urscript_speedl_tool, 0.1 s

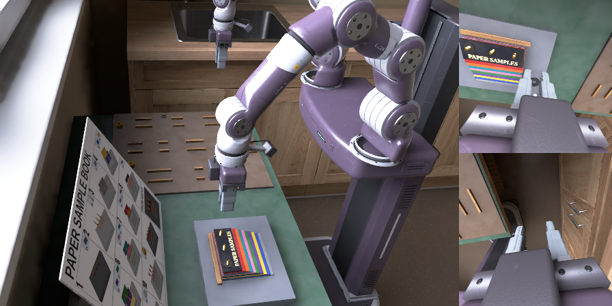R 20 613 1388, 0 100 0, -19 0 98, 37. L 47 645 703, 0 100 1, -19 -1 98, 17. Base. Camera 1555, 5 59 81, 100 -8 0

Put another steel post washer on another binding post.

speedl(in_tool([0.000, 0.000, 0.000, 0.00, 0.00, 0.00]), a=5) # right
rq_move(155) # right
speedl(in_tool([0.051, -0.212, -0.016, 0.00, 0.00, 0.00]), a=5) # left
rq_move(223) # left
set_base([0.000, 0.000, 0.00])
